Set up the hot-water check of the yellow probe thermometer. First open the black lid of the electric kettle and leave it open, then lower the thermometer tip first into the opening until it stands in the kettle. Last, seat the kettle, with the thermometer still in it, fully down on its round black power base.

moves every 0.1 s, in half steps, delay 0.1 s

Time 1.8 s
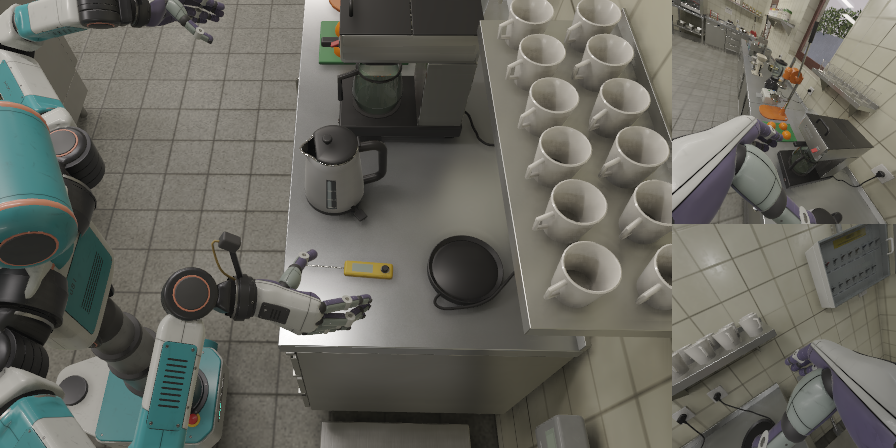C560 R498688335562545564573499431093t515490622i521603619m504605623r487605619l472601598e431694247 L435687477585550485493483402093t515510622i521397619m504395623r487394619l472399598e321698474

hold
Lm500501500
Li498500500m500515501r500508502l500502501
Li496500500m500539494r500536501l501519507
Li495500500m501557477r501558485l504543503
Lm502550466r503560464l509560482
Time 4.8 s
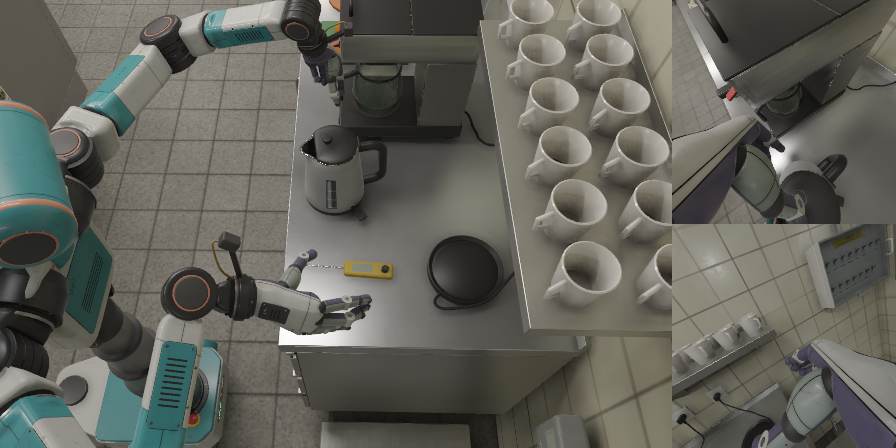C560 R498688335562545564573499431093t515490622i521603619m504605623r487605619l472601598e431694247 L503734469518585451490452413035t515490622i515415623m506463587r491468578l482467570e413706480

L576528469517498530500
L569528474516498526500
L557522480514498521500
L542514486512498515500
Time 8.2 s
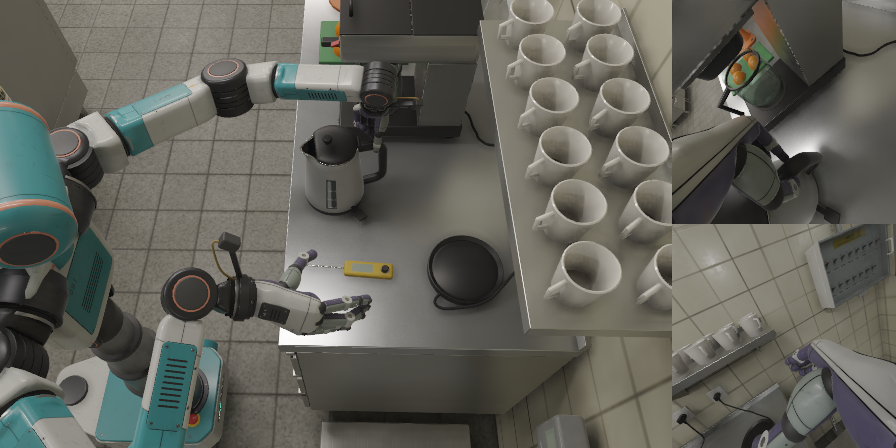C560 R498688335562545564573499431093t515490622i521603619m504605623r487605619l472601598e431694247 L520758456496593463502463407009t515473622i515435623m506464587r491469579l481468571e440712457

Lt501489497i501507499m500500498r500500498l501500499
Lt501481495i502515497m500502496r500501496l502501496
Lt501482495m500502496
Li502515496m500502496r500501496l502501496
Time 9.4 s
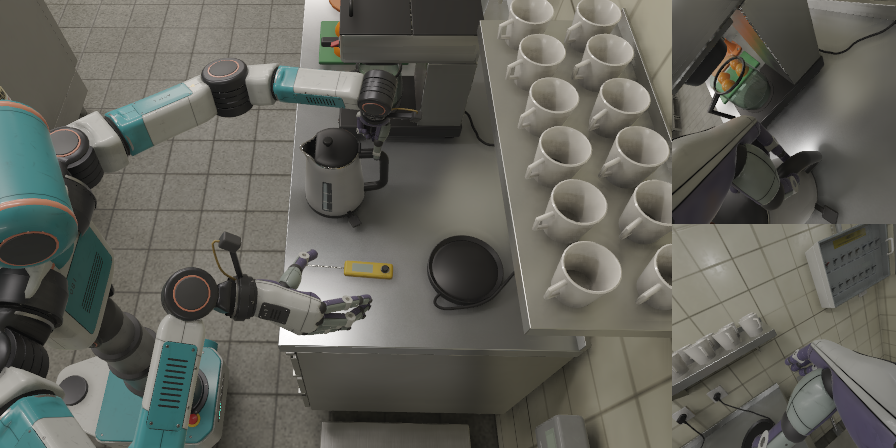C560 R498688335562545564573499431093t515490622i521603619m504605623r487605619l472601598e431694247 L520758447489593464484462409002t516470621i517436623m507469575r492472568l484470559e440712457

R500498500 L491500450498528501500
L487500451498528501500m500500497r500500497l500499499
L484500453500528500500
L480500454500528500500
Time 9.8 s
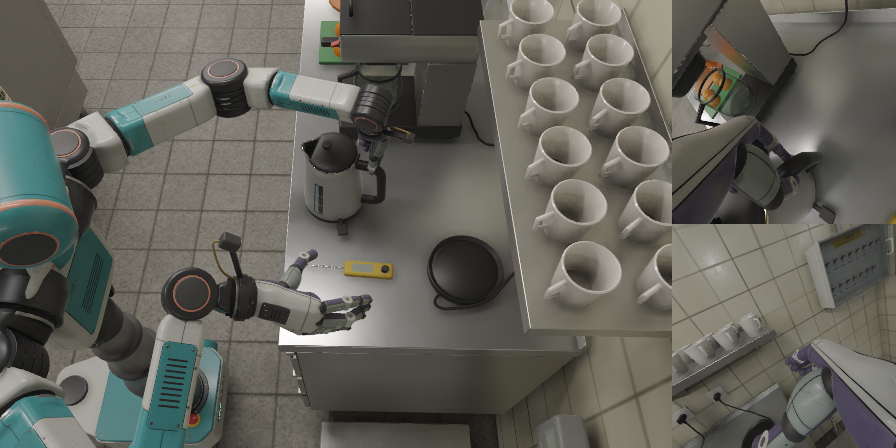C560 R499688335562545564573499431093t515490622i521603619m504605623r487605619l472601598e431694247 L518758436482593467465463414002t516470621i519437623m507468571r492472566l483470557e439713458

L477500457498530501500
L475500458498530501500
L471500459500528500500t503479492m500499500r500499498
L469500460500528500500
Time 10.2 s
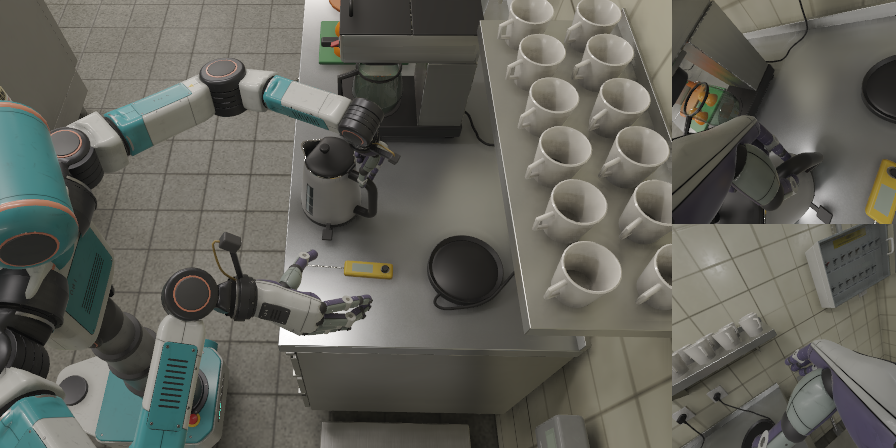C560 R499688335562545564573499431093t515490622i521603619m504605623r487605619l472601598e431694247 L513758427475593472447463424002t515470621i519437623m507468570r492472565l483469557e437714460

L468500462498528501500
L465500468498526501500
L467500471498524501500
L476500479498520501500t505479492
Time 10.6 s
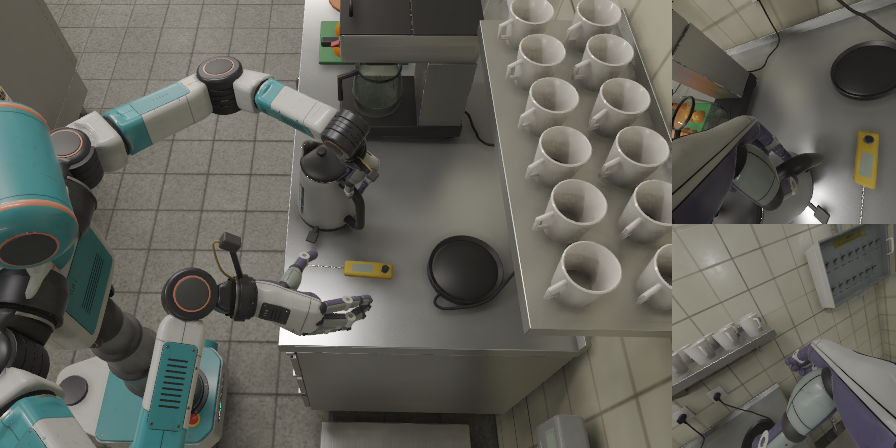C560 R499688335562545564573499431093t515490622i521603619m504605623r487605619l472601598e431694247 L506758420471593477434463434003t515470621i519437623m507467570r492471564l483469556e436715462

L485500486500512500500e494494506
L492500494
L495500498
L497500499498500501500t506479492
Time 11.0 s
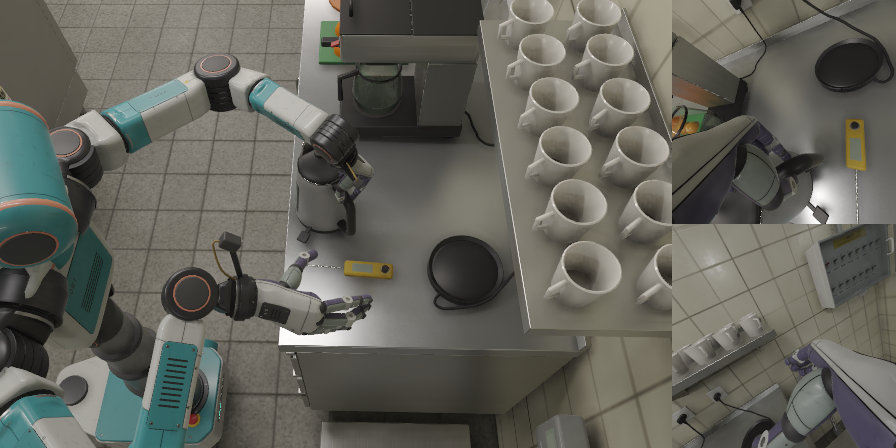C560 R499688335562545564573499431093t515490622i521603619m504605623r487605619l472601598e431694247 L503758417469593480428463441002t515470621i519437623m507467570r492471564l483469556e434714463

hold
Lt505484494i500519494
Lt501494499i499506499
L498498501t499500500i500499500r500501500
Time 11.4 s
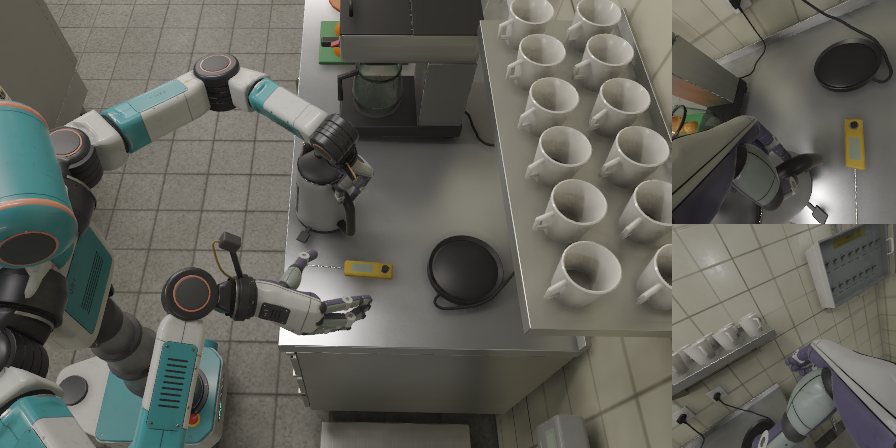C560 R499688335562545564573499431093t515490622i521603619m504605623r487605619l472601598e431694247 L503758417469593479428463442003t515470621i519437623m507467570r492471564l483469556e434714463

L498498501t500501500r500501500
Li501500500r500500499
Lt500501500i501500500r500499500
Lt500503500i501497500
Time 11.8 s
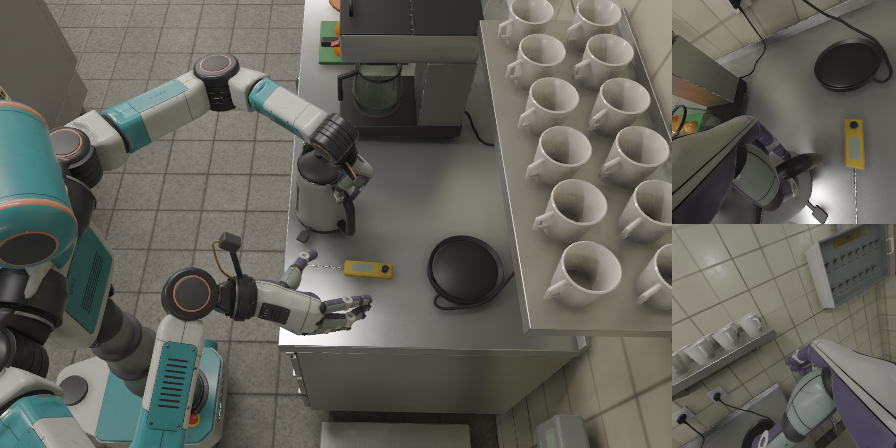C560 R499688335562545564573499431093t515490622i521603619m504605623r487605619l472601598e431694247 L503757417468593479428462442006t515472622i519435623m507467570r493472564l483469557e434714463

Lt500509500i499491500m500500505r500500503l500500503
Lt500511500i497486500m500498510r499499506l500500505
Lt500512500i496486499m500498511l499499509
Lt500511500i497488499m500497510l500499506
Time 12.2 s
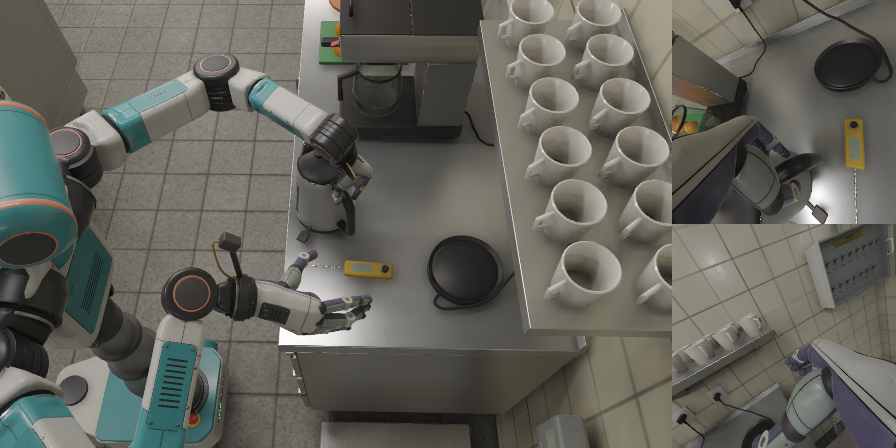C560 R499688335562545564573499431093t515490622i521603619m504605623r487605619l472601598e431694247 L503758417468593479428462442017t515479622i519426624m507467575r492471568l483469559e434714463

Lm500498507r500499503
Li499498500r500499503l500499502
Lr500499503l500499502
L500496500r499499503l500499502
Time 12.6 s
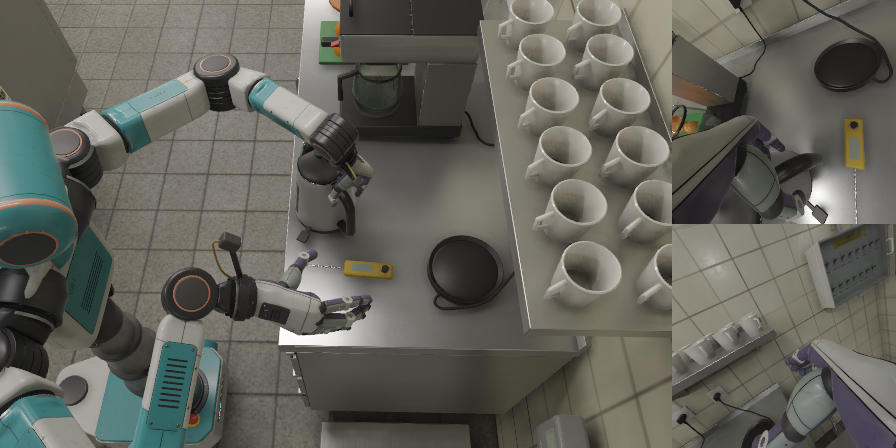C560 R499688335562545564573499431093t515490622i521603619m504605623r487605619l472601598e431694247 L503757417468593479428462442035t515490622i515415623m507464586r492470574l482468565e434714463

L500490500m500500501r499499503l500499502
L503484501l500500502
L504470505r500500502l500500504
L505458507
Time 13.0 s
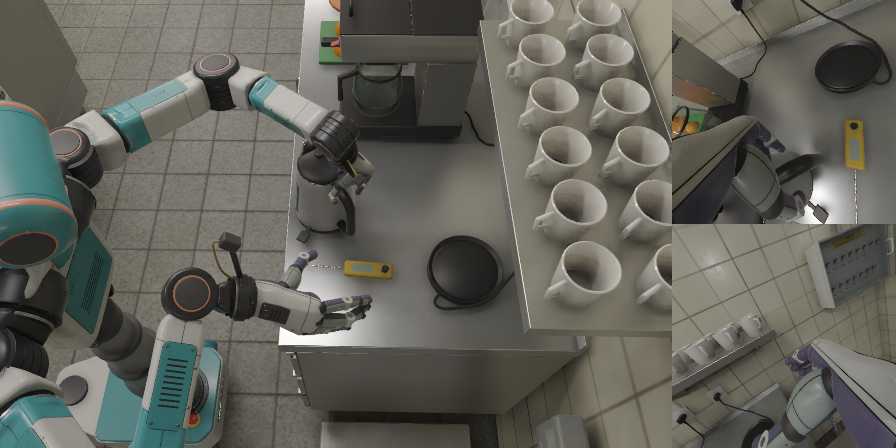C560 R499688335562545564573499431093t515490622i521603619m504605623r487605619l472601598e431694247 L503755418468593479428462442035t515490622i515415623m507464587r491469577l482468568e434713463

L500450517499500496500l500500502
L489446529499500490500
L473450543495498480500
L460456556493498473500
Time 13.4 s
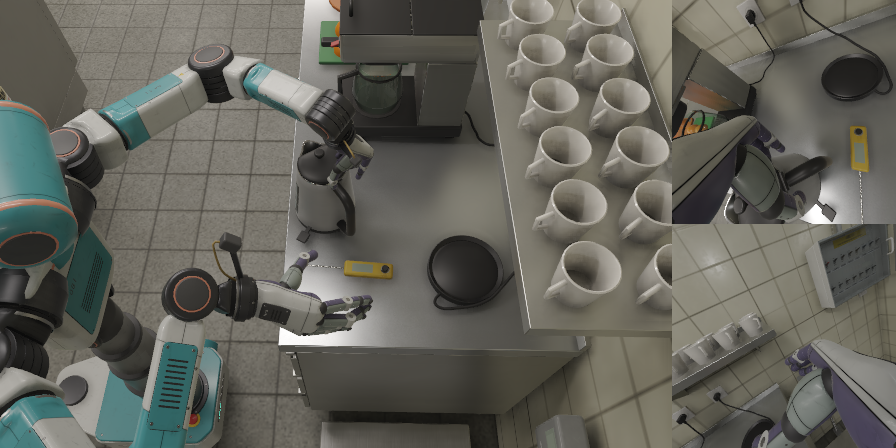C560 R499688335562545564573499431093t515490622i521603619m504605623r487605619l472601598e431694247 L502744422474594478426466442035t515490622i515415623m507464587r491469579l482468570e432710465

L450464562489498470500
L440470563487498469500
L429478557484500467500
L421484547482500468500
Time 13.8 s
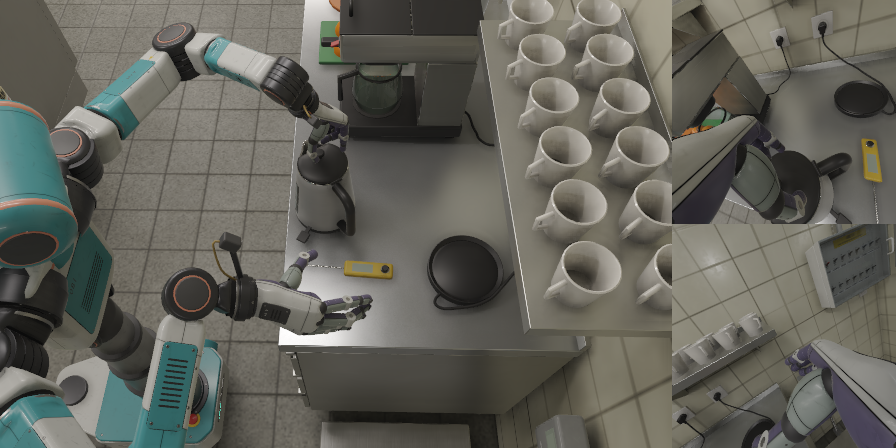C560 R499688335562545564573499431093t515490622i521603619m504605623r487605619l472601598e431694247 L490737437500595469420481443035t515490622i515415623m507464587r491469579l482468570e404708484

L424492537479500469500
L437496533477500472500
L460498531476500473500
L484498533476500473500e408482503
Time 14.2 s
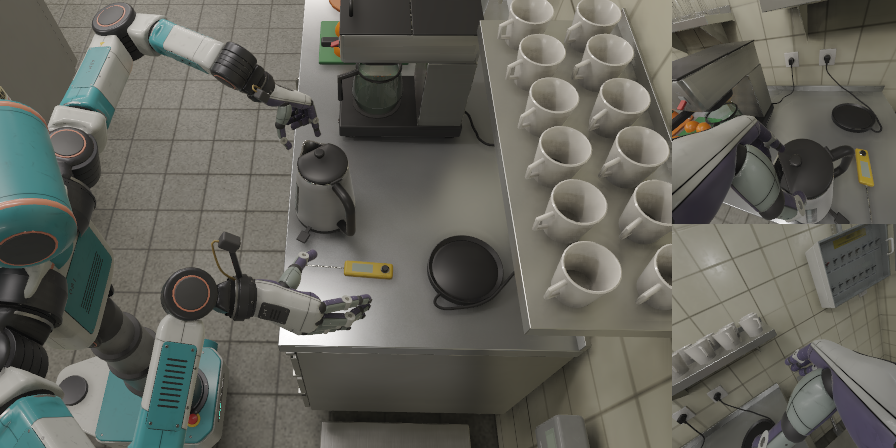C560 R498688335562545564573499431093t515490622i521603619m504605623r487605619l472601598e431694247 L477735443518588456417490445035t515490622i515415623m507464587r491469579l482468570e379704490

L504498535477500472500e435490497
L516494535481500475500
L514498529485500482500
L512496521491500486500
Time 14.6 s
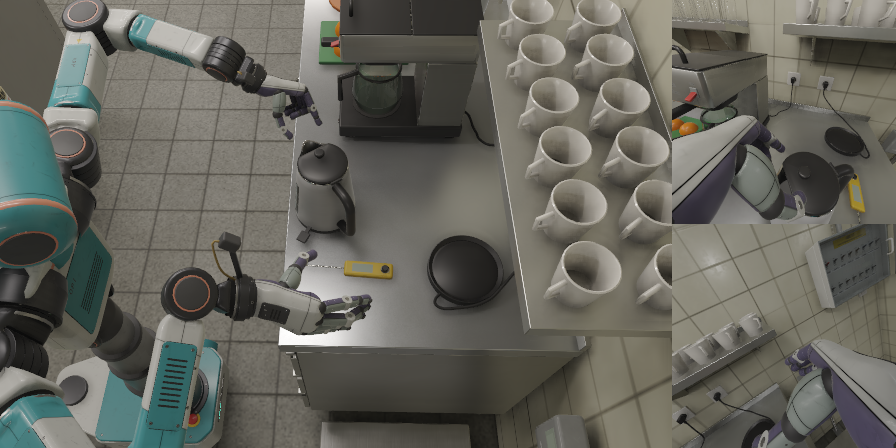C560 R499688335562545564573499431093t515490622i521603619m504605623r487605619l472601598e431694247 L479734450534575443415497447035t515490622i515415623m507464587r491469579l482468570e364700490

L507498514495498493500
L505498507
hold
hold
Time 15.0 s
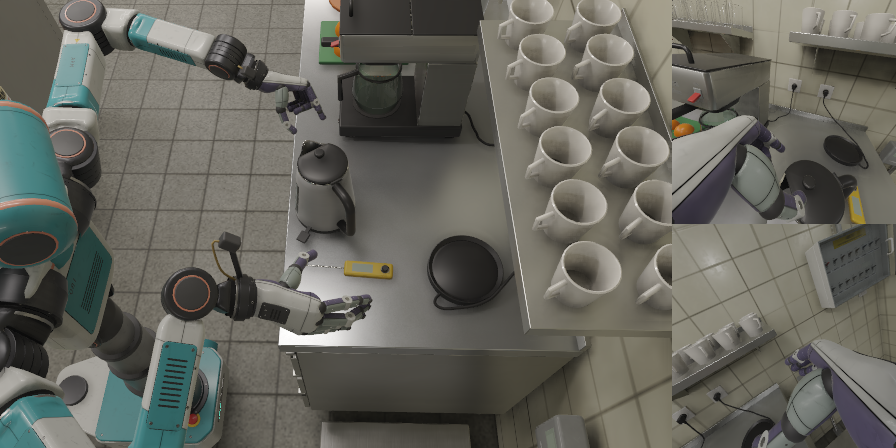C560 R499688335562545564573499431093t515490622i521603619m504605623r487605619l472601598e431694247 L481734452537571441416499446035t515490622i515415623m507464587r491469579l482468570e362700490

hold
L504510492t500498500i500503500
L509524482t500494500i500507500
L516540473499502498500t500491500i500505500
L520550467t500492500i500505500
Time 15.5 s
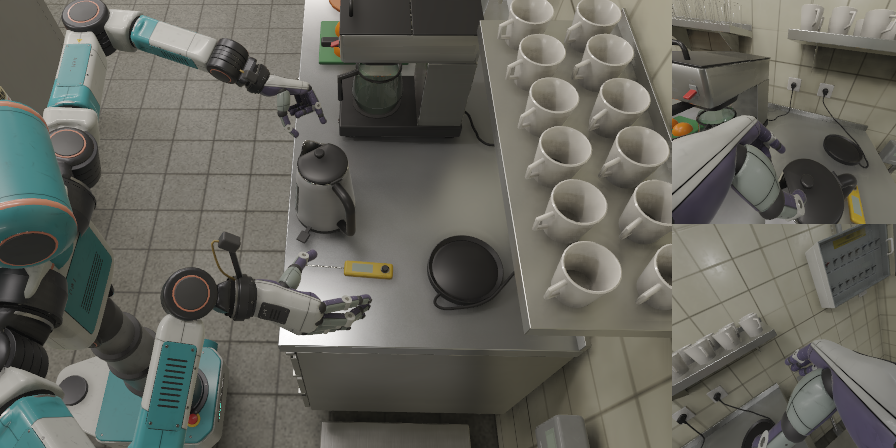C560 R499688335562545564573499431093t515490622i521603619m504605623r487605619l472601598e431694247 L482737450537571441416499446029t515486622i515420623m507464587r491469579l482468570e366701490

L519546468t500501500i500504500r500500499
L516534473t501490498i501517498m500501497r500501497l501500498
L510522482t500504500i500502500m500499500r500500499l500500501
L507514489t500501500
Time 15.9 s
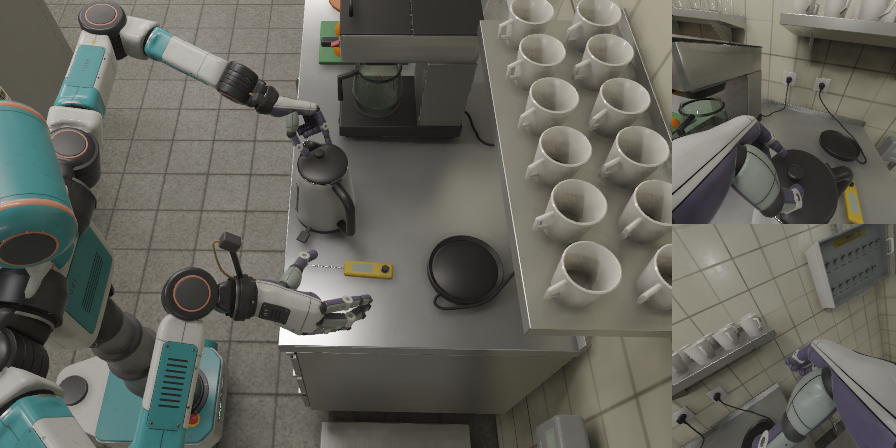C560 R499688335562545564573499431093t515490622i521603619m504605623r487605619l472601598e431694247 L486746444537571440415500447020t515481621i516428623m507464586r491469578l482468569e371703491

L502506495t499502501
L499500498
Lt501492499i501508499m500501500l501500500
Lt500498500i499500500
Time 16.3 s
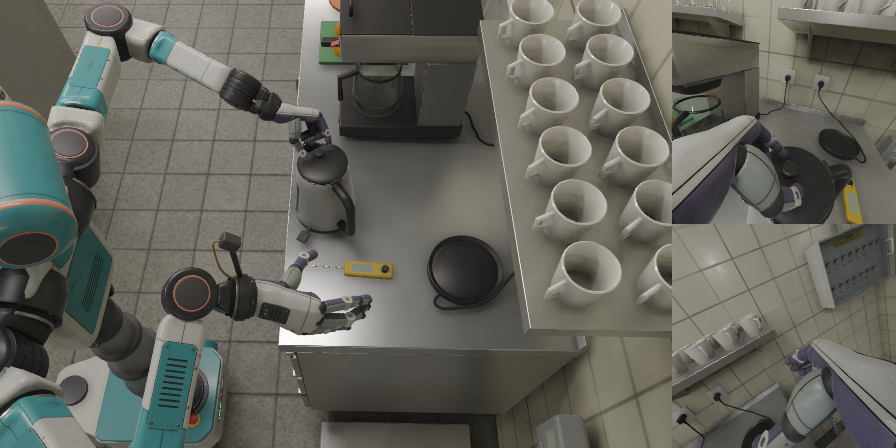C560 R499688335562545564573499431093t515490622i521603619m504605623r487605619l472601598e431694247 L487748442537571440415500447021t515481622i515426623m507463587r491469578l481468570e373704491

Li499498500
hold
Lt500498500i500502500l500499501
Lt500495500i500504500
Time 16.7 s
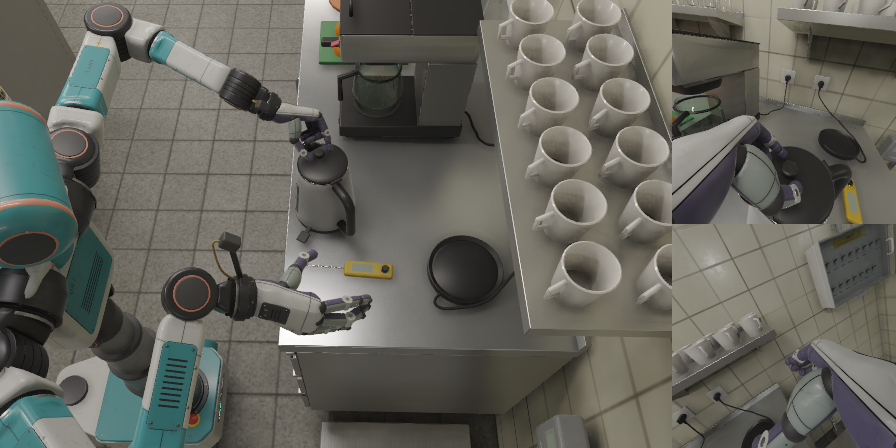C560 R499688335562545564573499431093t515490622i521603619m504605623r487605619l472601598e431694247 L487748442537571440415500447018t515479622i515426623m507464587r491469578l482468570e373704491

Li500504500
Lt500496500i500504500
Lt500496500i500504500
Lt500496500i501505500
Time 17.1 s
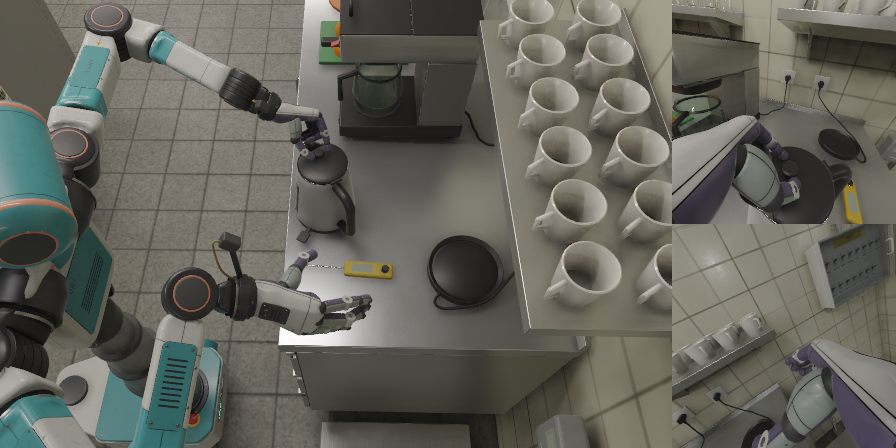C560 R499688335562545564573499431093t515490622i521603619m504605623r487605619l472601598e431694247 L487748442537571440415500447011t515474622i515431623m507464586r491469578l481468570e373704491

Lt500501500i501505499
Li501505499
Li500502500
Lt500496499i499498500l501500500
